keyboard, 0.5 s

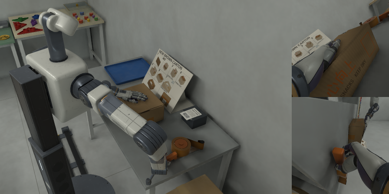R 113 1128 961, 60 67 44, -59 0 81, 24, tips 15 26 124, 23 67 125, 6 65 126, -10 40 66, -21 39 60. L -79 1087 1371, 44 89 -9, -89 45 8, 29, tips 55 -104 74, 27 -143 97, 4 -153 102, -18 -145 97, -40 -123 85. Base. Camera 1154, 0 59 80, 100 0 0

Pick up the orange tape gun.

R> x5 thumb 0 -1 0 index 0 -6 0 middle 0 -2 -1 L> x15 thumb 0 -1 0 ring -1 2 0
